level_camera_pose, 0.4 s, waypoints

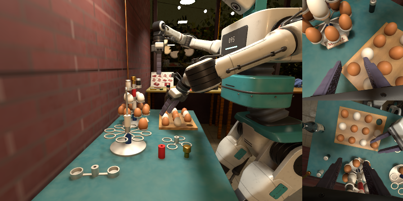R 47 31 978, 0 100 0, 0 0 -100, 56. L 81 248 855, -42 82 39, 68 0 74, 59. Base. Camera 339, 0 21 98, 100 1 0
R512508495500600500500500400056 L520562464458582539568500574059 B500500500

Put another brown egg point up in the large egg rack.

L520576464458582539568500574059
